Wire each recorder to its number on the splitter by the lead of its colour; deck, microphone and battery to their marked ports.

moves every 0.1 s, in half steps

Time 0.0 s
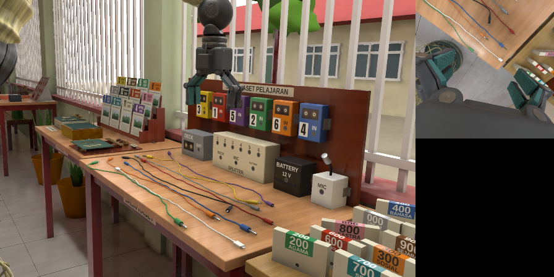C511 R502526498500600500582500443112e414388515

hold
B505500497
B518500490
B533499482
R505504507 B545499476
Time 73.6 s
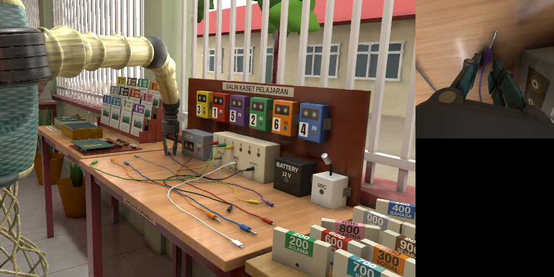C511 R455602699500600500598500517026e448491591

R498516500
R498508500
R498504500500500500490
R498504500500500500474
hold
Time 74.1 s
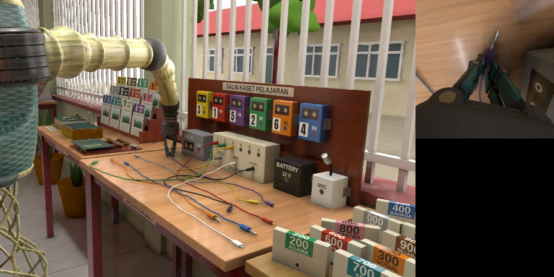C511 R455604699501600500598499517013e447493591

hold
hold
hold
R500490498
R501474496500502502500e513478492
R508444487500510500500e522450484
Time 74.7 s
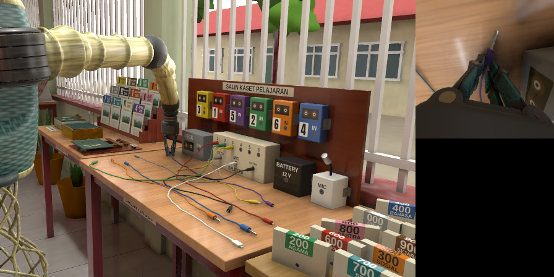C511 R455602699501600500599499517013e449490591

R515428469500518500500
R527432443500522502500
R534448418498526502500
R540462405498526502500
R541468400498524500500e549416438
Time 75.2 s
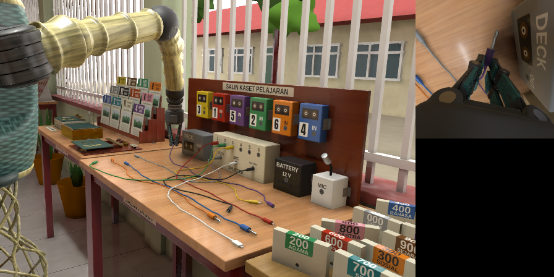C511 R463586682500600501600500496013e460465579

R541470400498524500500e545424436
R541472398498526500500e538426435
R543474400498526500500
R545476400498524500500
R545480402498524502500
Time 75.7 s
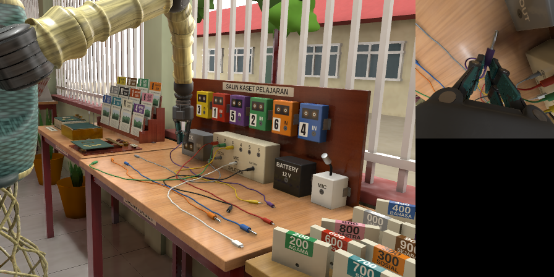C511 R474579655501600501596500473013e470445562

R547482401498524500500
R551484401498526500500e528454435
R553486402498526500500e530460435
R554492404498524500500e527466437
R556494408498524500500
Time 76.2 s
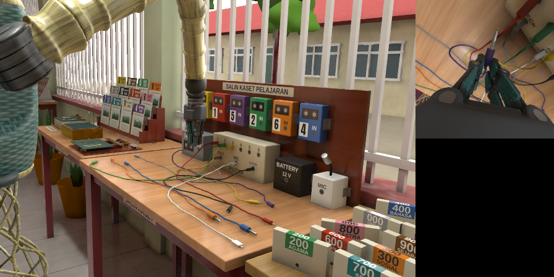C511 R489575629501600501587500451013e477432544

R558496408498524500500
R560496407500524500500
R560500407500524500500
R563502409498526500500e523484442
R568504420498528498500e526494447
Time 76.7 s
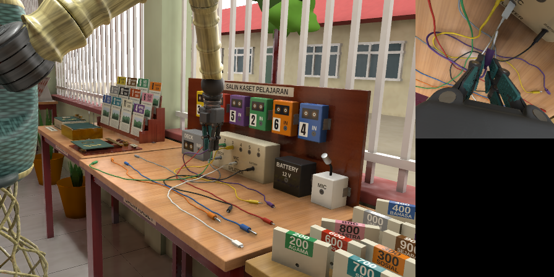C511 R505575603500600501573501432013e483426527

R575508436500528498500e526504457
R575516476500524500500
R567520516498520500500
R549516531498512498500
R530506526
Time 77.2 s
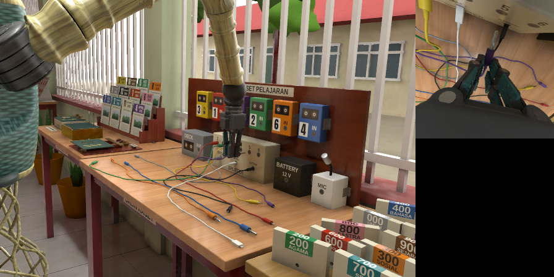C511 R524579599500600500558500419013e490433524

R512498512
hold
hold
hold
hold
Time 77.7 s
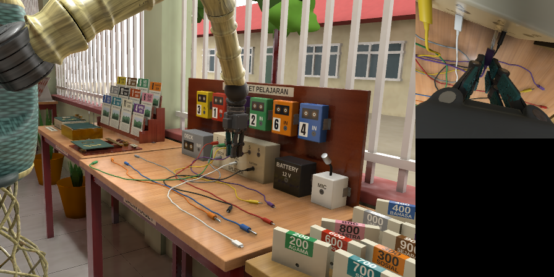C511 R525579600501600500558500419013e490434525

hold
hold
R498498500
hold
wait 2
R500500502
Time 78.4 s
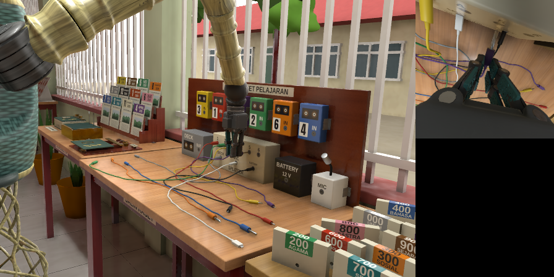C511 R525579600501600500558500419013e490433525

R503500506
R506500509
R507500509
R511500508
R514500510
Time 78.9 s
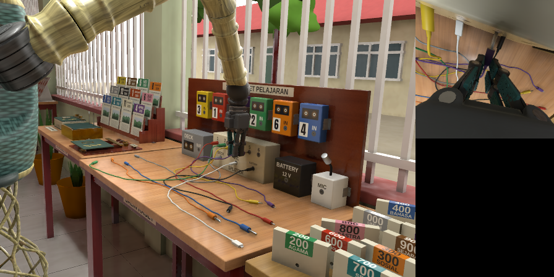C511 R527579602501600500558500419013e490435526

R516498512
R516498514
R516498512
R518498513
R519500515
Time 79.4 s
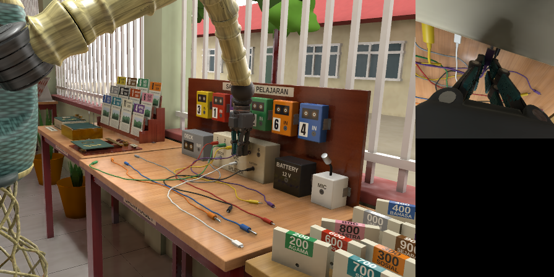C511 R531579605500600500558500419013e492438527

R521500517
R523500517
R521500515
R511500508502502498500
R500498500
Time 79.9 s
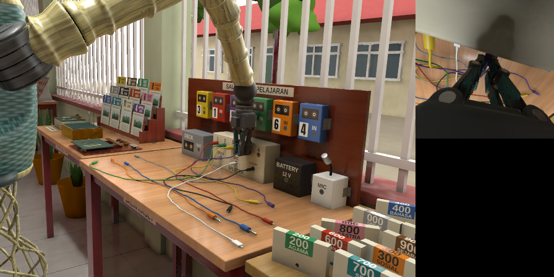C511 R533579606499600499558500418013e492440528

R493498495502500498500
hold
hold
R498496498
hold
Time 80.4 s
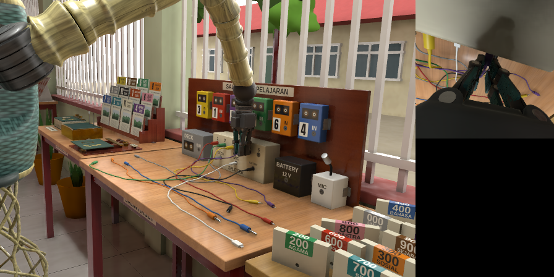C511 R533579606500600500558500419013e492439528

hold
hold
R498498500500500500500
hold
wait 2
R498498498500500500515
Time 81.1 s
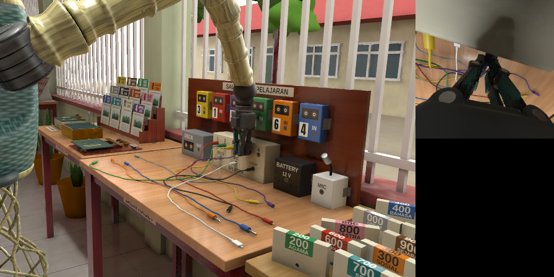C511 R533579606500600500558500419013e492439528

hold
hold
hold
hold
R496492499
R491480493500502500500
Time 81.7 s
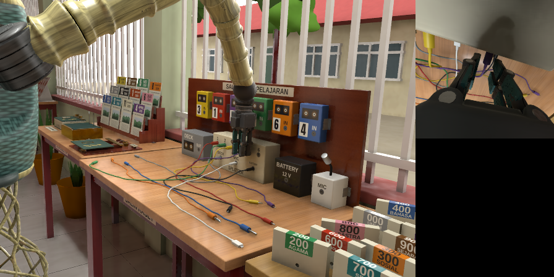C511 R532578606500600500558500419028e492439527

R475468482500510500500
R455462469500520500532
R444466454500530500500
R444478442500536500500
R457494430498536500500e471450480
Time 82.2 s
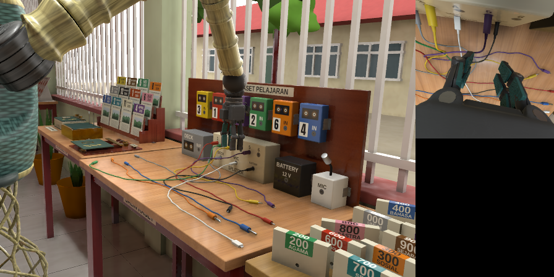C511 R521570596500600501540501408061e484424523

R469510420498538500500e480464479
R476520413498538500500
R478520410498538502500
R478520410500538502500
R480522412500538500500
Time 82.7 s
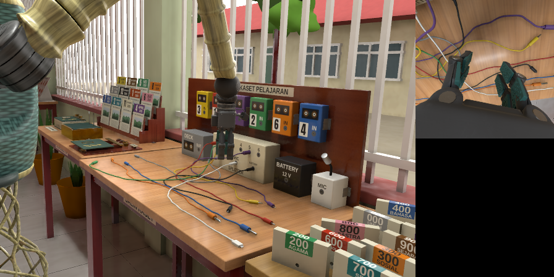C511 R514575573500600501505501400060e479416518

R482522410498538500500
R480522410498538500500
R480520412498538500500
R480520412498538500500
R480522412498538500500
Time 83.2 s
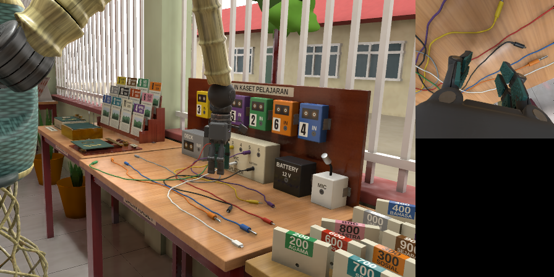C511 R509581548500600501469501405060e477412515

R478522412498536500500
R478524412498538500500
R480524414500538500500
R481528418500536500500
R480530426498532500500
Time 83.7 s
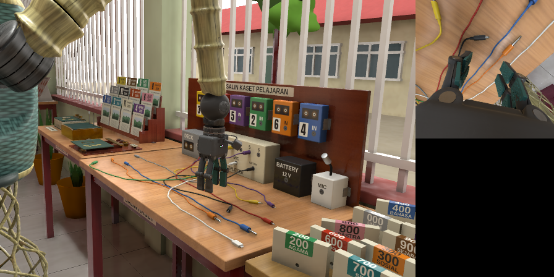C511 R504588525500600501438501422060e481413509

R483528444498526500500
R489520467498518500500
R493510483498510500500
R497504494
hold
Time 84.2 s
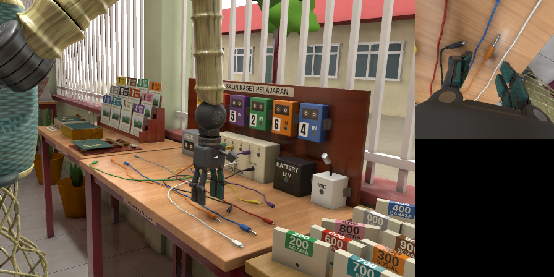C511 R501592516500600500427500432060e484416507

hold
hold
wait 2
R500500502
hold
hold
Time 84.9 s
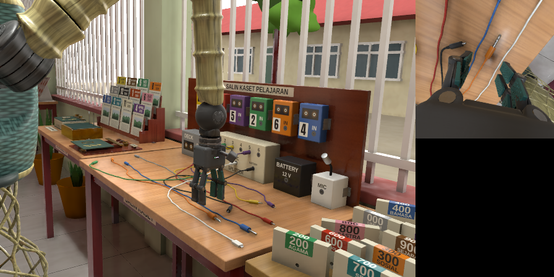C511 R502593516500600500427500432060e484416508

R500500500500500500462
R498502500500502500500
R498506500500508500500
R498516500500514500500
R498524498500520500500
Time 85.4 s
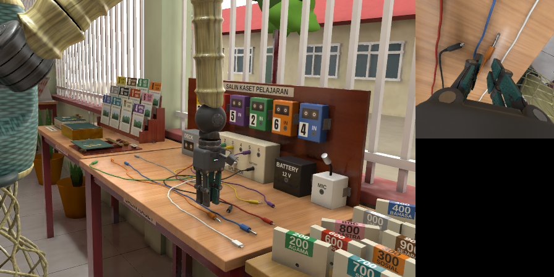C511 R501595516500600500422500437022e485418509

R498532498500520500500
R498536498500520498500
R498532498500514500500
R500522500
R500514500
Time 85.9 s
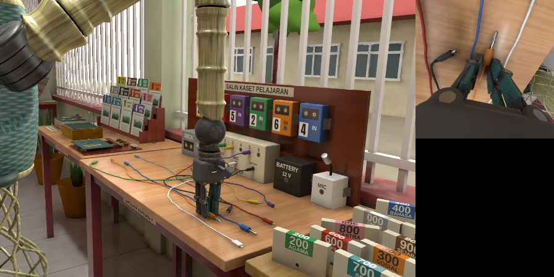C511 R501603516499600500415499447022e490426511

R498508500
hold
hold
R500502500500500500500
R500502500500500500478
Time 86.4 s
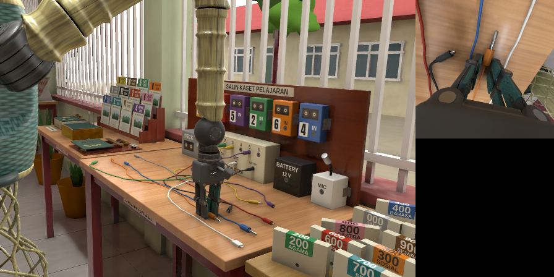C511 R501604516500600500415500448022e491426512

hold
hold
hold
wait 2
R500488500
R500472502502496500500
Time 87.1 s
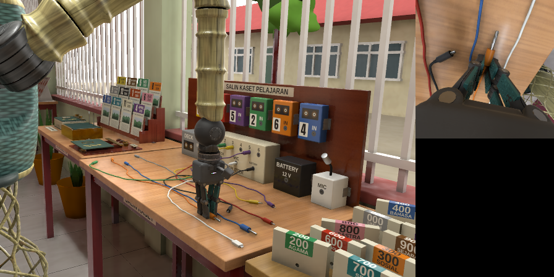C511 R501603516500600500415500448013e490426512

R501446506502482500500
R501424508500468500500
R503410518498458500500e443424473
R507410529498452500500e444430468
R516430548500448500500e457452483
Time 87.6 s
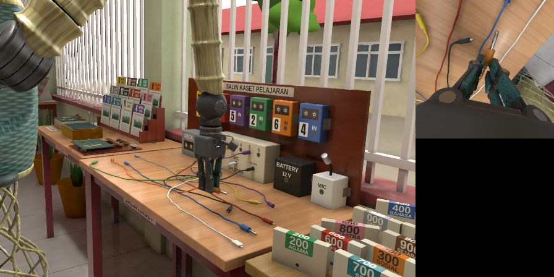C511 R502583519500600500435500424013e478409504

R523454571500446500500e476478500
R528480591500448500500e496502515
R528492601500450500500e510514523
R528496601500452500500e516522522
R530494603502452500500
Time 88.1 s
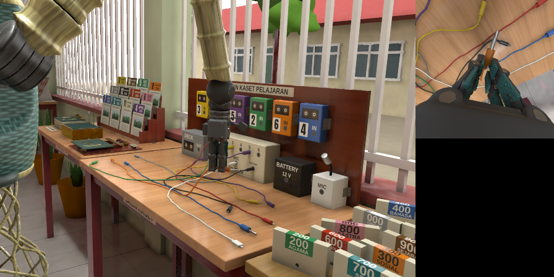C511 R510576543500600499478499402013e477409508

R528496601502452500500
R528494603502450500500
R529496605502450500500
R532496602504450499500
R540502597504450499500e538548512
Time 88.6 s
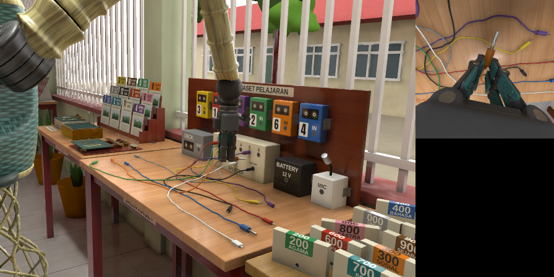C511 R518575571500600500525500403013e483418514

R547508590502450498500e544558509
R554514572502456498500e544562507
R555518552502466500500
R544512534502478500500
R527506518
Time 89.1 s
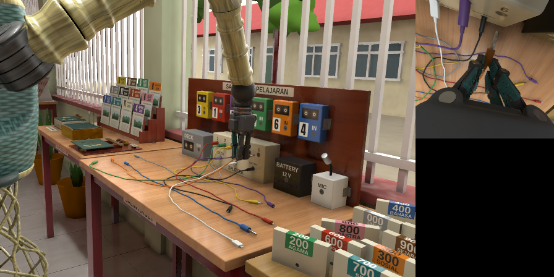C511 R531579589500600500557500418013e493433516

R511500508502498498500
hold
R498500500
hold
hold
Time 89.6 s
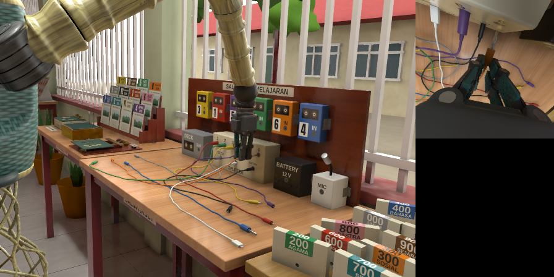C511 R533579590501600501558500418013e494434517

hold
R500498502
R505498507498500502500
R508500511
R510500511
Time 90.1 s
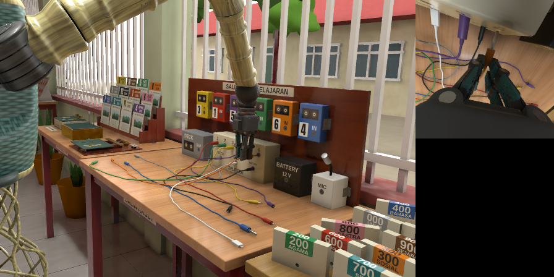C511 R534579591500600500558500418013e494435517

R511498508
R513498508
R518500513
R518500513
R516500512
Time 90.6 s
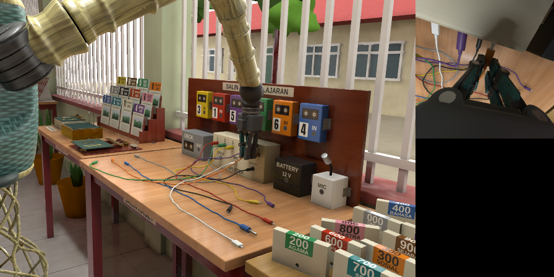C511 R538579594499600500558500419013e495438518

R518500513
R521498515
R523500517
R521500515
R518500513
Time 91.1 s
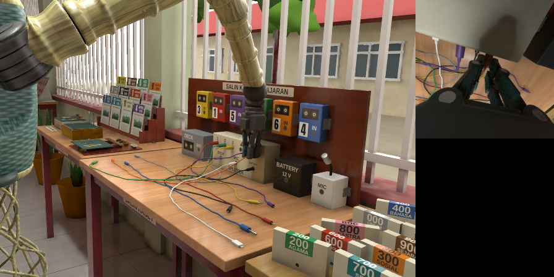C511 R540579596498600499558500418013e496440520

R514498510502500498500
R502498502
R495500497502500498500
hold
R496498499
R496498499
